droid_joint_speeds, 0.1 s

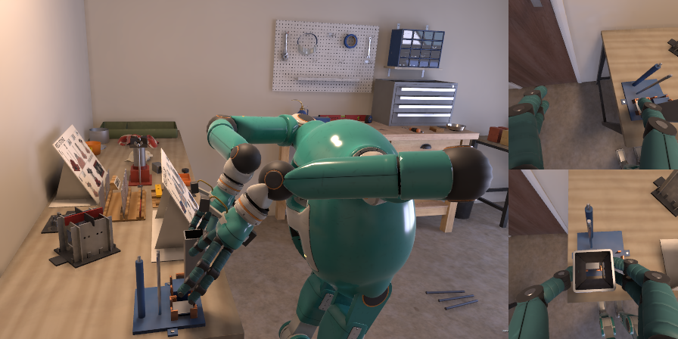R joints 111 8 -74 81 -113 93 7, 455 171 1008, 49 -3 -87, -2 -100 2, 45, tips 0 -30 145, 12 31 146, -12 31 147. L joints -2 111 14 118 -91 43 -59, 488 390 1058, 64 -11 -76, -17 -99 0, 126, tips 0 75 145, 12 -74 147, -12 -74 147. Torso joints 469. Base. Camera 562 1065 1463, -25 -92 -29, -97 25 4

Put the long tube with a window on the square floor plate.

[0.00, -0.07, 0.00, -0.12, 0.02, -0.02, -0.04, 0.76, 0.000, 0.000, 0.000, 0.000, 0.000, 0.000, 0.000, 0.000, 0.000, 0.00, -0.03, 0.00, -0.01, 0.00, 0.02, -0.03, 0.00, 0.000, 0.000, 0.000, 0.000, 0.000, 0.000, 0.000, 0.000, 0.000, 0.000, 0.000, 0.000, 0.00]
